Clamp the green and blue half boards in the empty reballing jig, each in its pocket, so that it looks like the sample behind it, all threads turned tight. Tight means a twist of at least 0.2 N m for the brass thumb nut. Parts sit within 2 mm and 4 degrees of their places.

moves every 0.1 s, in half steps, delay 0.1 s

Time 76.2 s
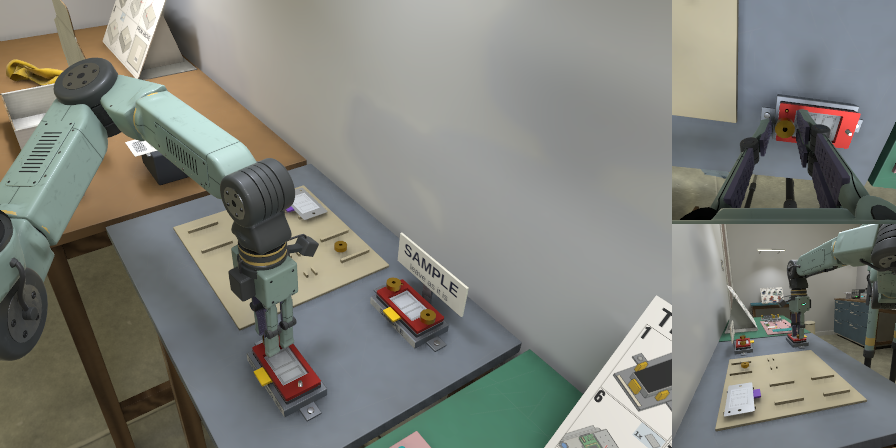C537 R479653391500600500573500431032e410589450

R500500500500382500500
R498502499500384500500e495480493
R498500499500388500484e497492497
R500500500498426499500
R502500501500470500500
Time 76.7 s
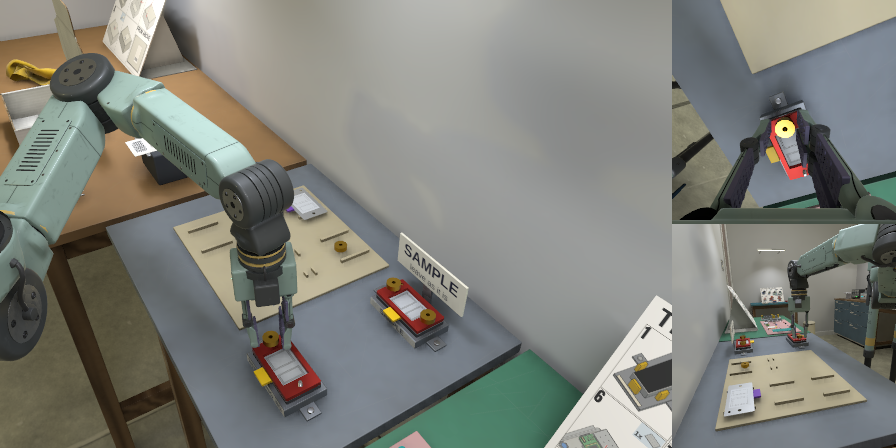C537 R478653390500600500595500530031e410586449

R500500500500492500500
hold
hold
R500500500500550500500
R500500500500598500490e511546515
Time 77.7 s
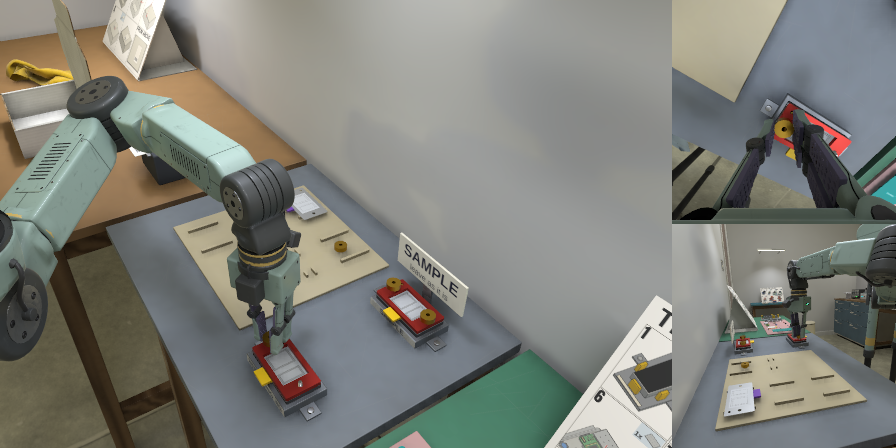C537 R479653391500600500585500448022e412597452

R500500500500616500500
R500500500500620500500
R500500500500618500500e503504500
R500500500500620500500
R500500500500618500500e497494500
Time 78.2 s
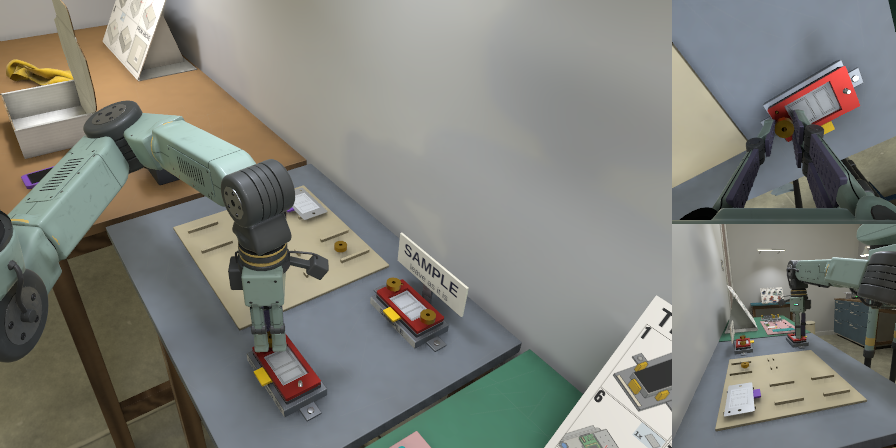C537 R479654390500600500493500400022e415606453

R500500500500618500500e498492499
R500500500501618498500
R500500500500618500500e500498500
R500500500500618500500e500498500
R500500500501618498500e497496500
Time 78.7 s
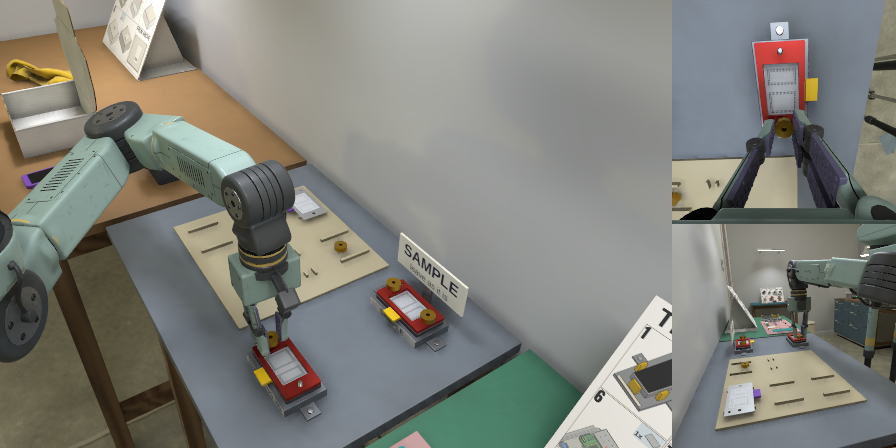C537 R479654390500600500408500460022e415606453

R500500500501620498500e498494499
R500500500501620498500
R500500500500618500500e499500502
R500500500500620500500e497494500
R500500500500618500500
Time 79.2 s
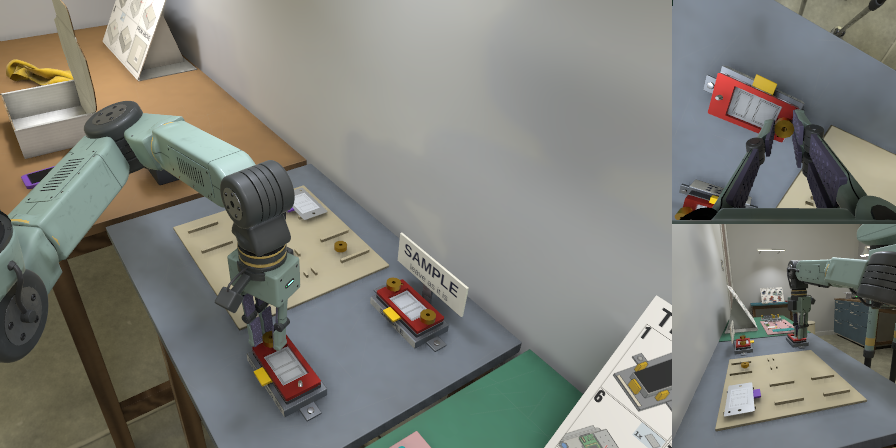C537 R479654390500600500422500563022e415606453

R500500500500620500500e496496502
R500500500500620500500
R500500500501618498500
R500500500500612500510
R500500500500576500500
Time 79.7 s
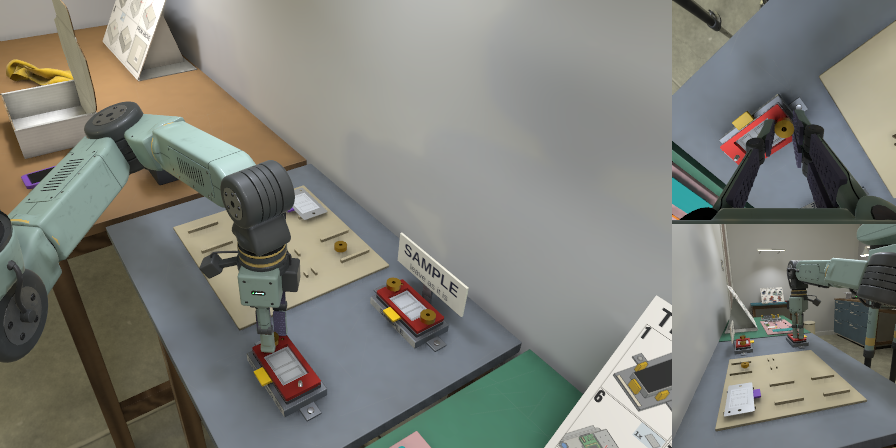C537 R479654390500600500518500598022e416608453

R500500500500526500500
R500500500500460500500e492480501
R500500500500410500500
R500500500500388500500
R500500500500380500500
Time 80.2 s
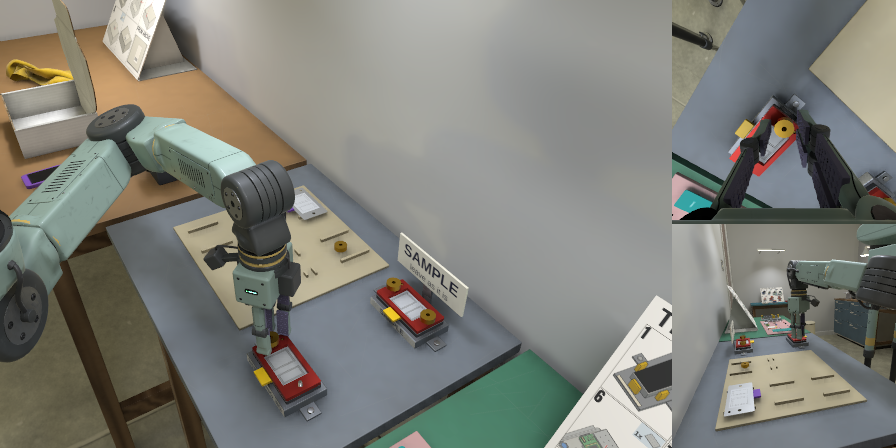C537 R479654390500600500520500598032e416607453

R500500500500380500500
R501500498500382500500
R501500498498380499500
R502500501498382499500
R502500501500384500500
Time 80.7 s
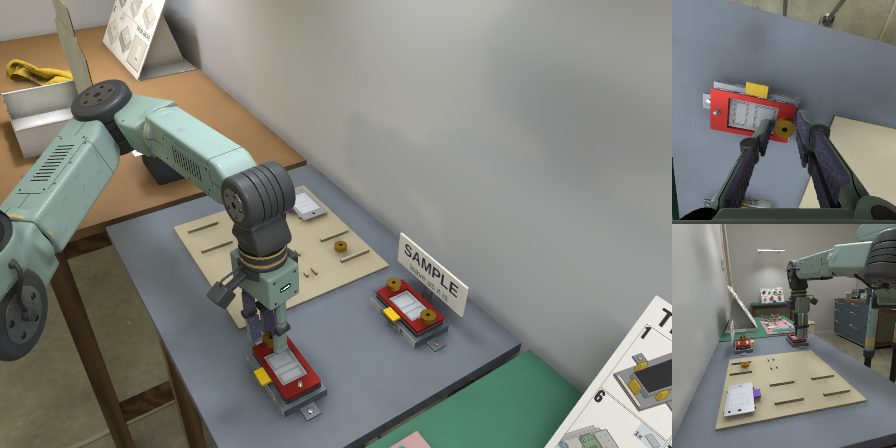C537 R479654390500600500422500562032e413597452

R500500500500382500500
R500500500500380500500e495478493
R500498503500382500500e497492497
R502500501498380499500e499506502
R500500500500380500500e497498500
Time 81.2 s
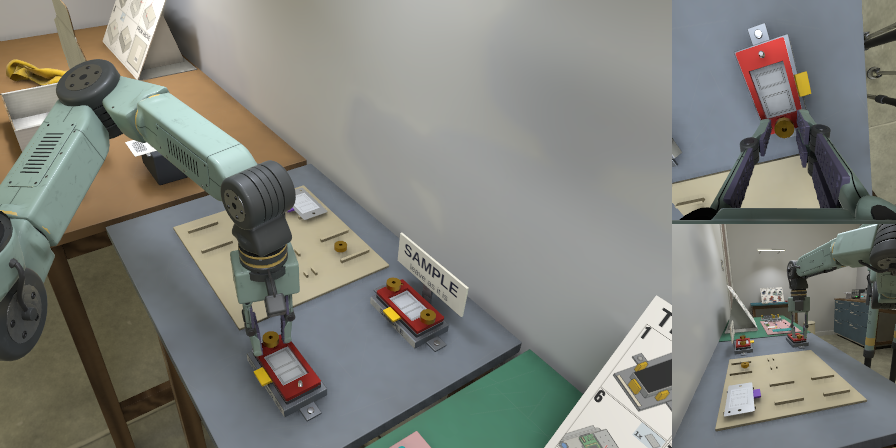C537 R479654390500600500408500461032e411589450

R500500500500382500500e498496499
R499500502500380500500e498496499
R499500502500382500500e499502502
R500500500500382500500e499500502
R500500500500382500500e500500500
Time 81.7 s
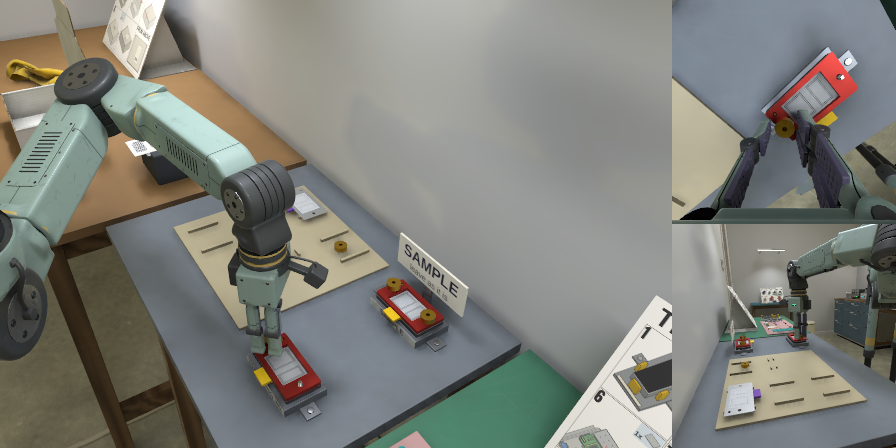C537 R479654391500600500493500400032e410588450

R500500500500380500500e496498502
R498500499500384500500e499502502
R498500499500382500500e499502502
R500500500500382500500e499502502
R500500500500384500500e499500502
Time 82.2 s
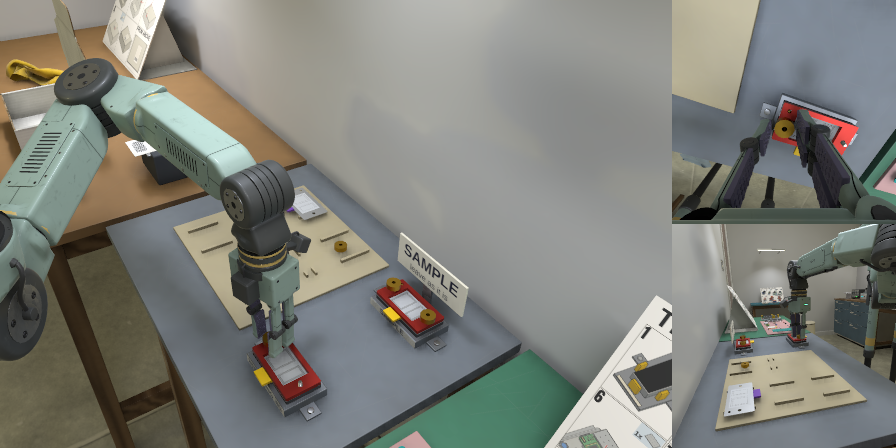C537 R479654391500600500585500447032e410588450

R500500500500382500500
R498500499500388500484e492464488
R498498499500430500500
R500500500500470500500
hold
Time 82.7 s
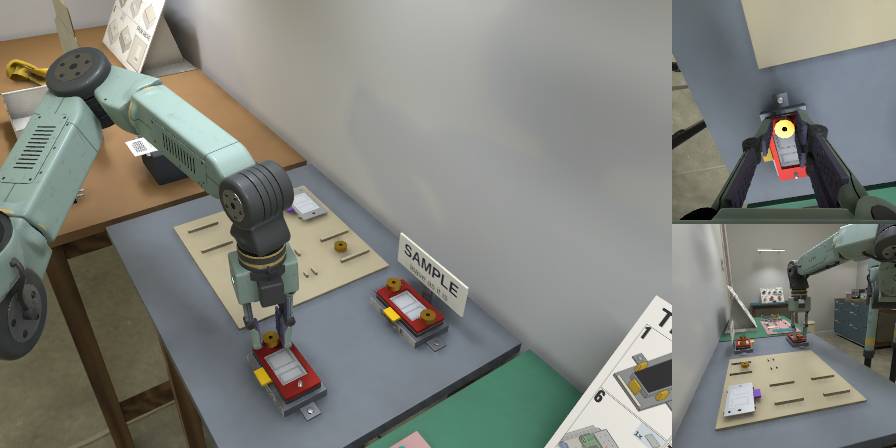C537 R479654390500600501592500538025e409583448

hold
R500500500500550500500
R499500502500598500500
R499500502500618500490
R499500502500616500500e510554516
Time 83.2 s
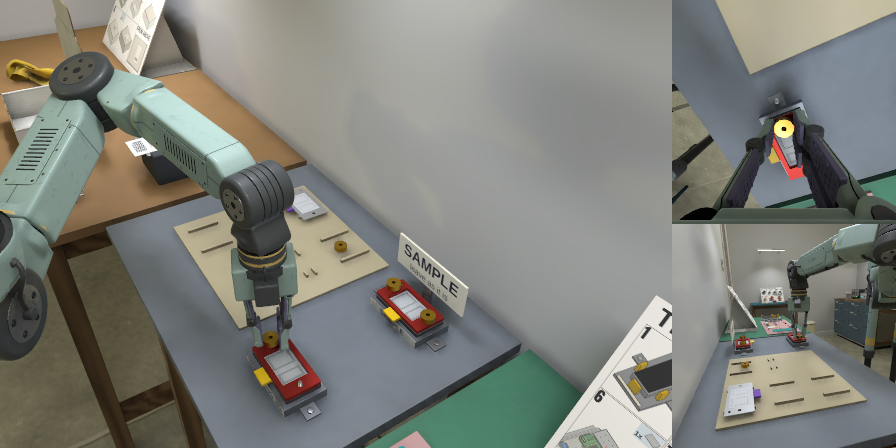C537 R479654390500600500600500508023e410587449

R500500500500618500500
R500500500500618500500
R502500501500618500500
R502500501500618500500
R502500501500618500500e513546506
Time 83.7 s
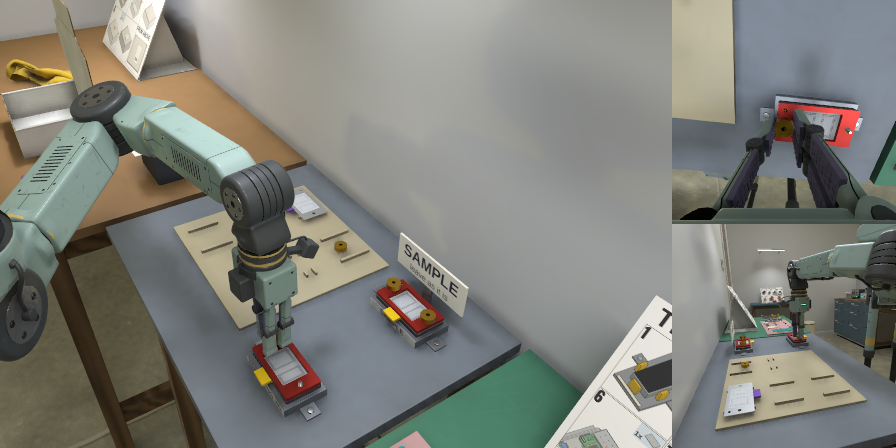C537 R479654390500600500554500416023e413599452

R502500501500618500500
R502500501500618500500e504512501
R502500501500618500500e500496500
R502500501501618498500
R502500501501618498500e501498498
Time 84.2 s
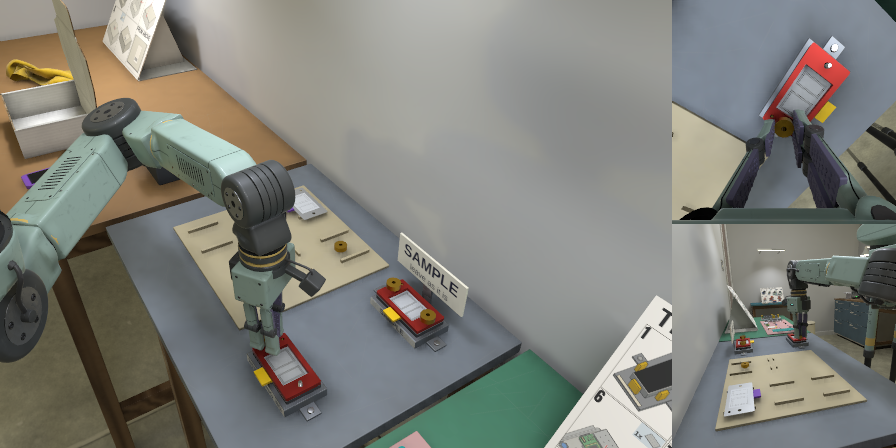C537 R479654390500600500452500413022e415606453

R500500500500618500500e501496498
R500500500500618500500e498490499
R500500500500620500500e497492500
R500500500501618498500
R500500500500616500500e499502502
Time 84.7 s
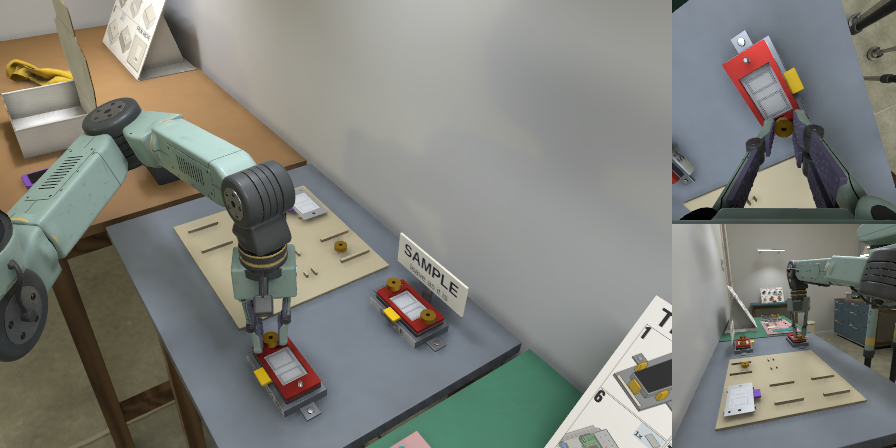C537 R479654390500600500400500502022e415605453

R500500500500618500500e497494500
R500500500500618500500
R500500500500616500500e497494500
R500500500500616500500
R500500500500618500500e502508501
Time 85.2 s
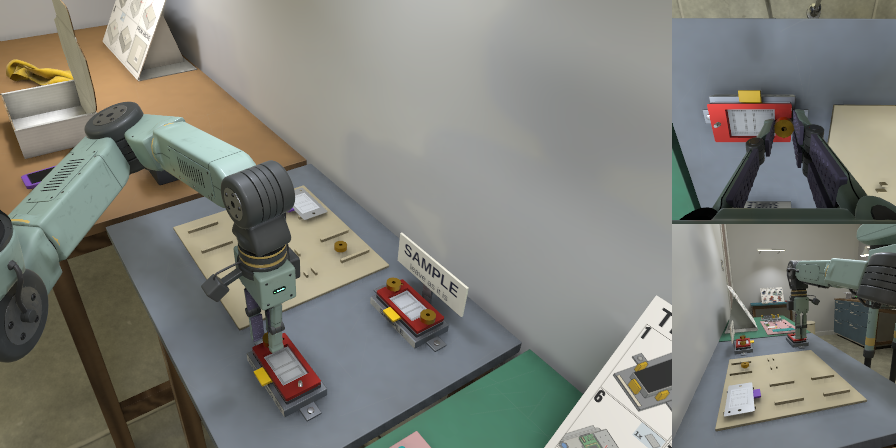C537 R479654390500600500455500589022e415606453

R500500500500620500500e496496502
R500500500500610500510
R500500500500572500500
R500500500500526500500
R498500499500462500500
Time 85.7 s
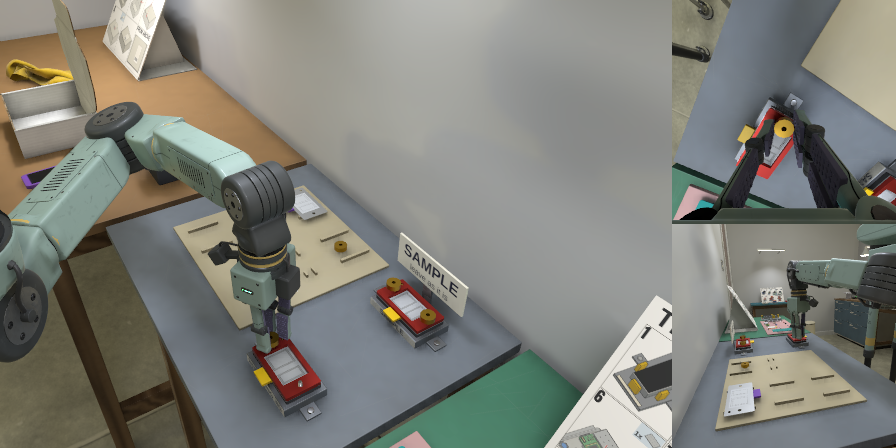C537 R479654390500600500547500588026e416608453

R498500499500410500500
R500500500500384500500
R502500501500382500500
R502500501500382500500
R500500500498384499500e485452490
